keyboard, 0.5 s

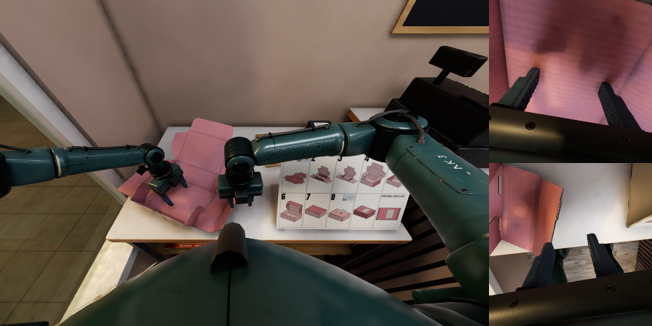R -11 445 253, 0 100 4, 100 0 10, 44. L -267 558 357, 12 99 -5, 39 0 92, 79. Base. Head -4 47. Camera 575, 0 73 69, 100 0 0

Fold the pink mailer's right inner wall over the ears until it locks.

R> d42 f15 s13 i1 e23 L> d56 s20 q3
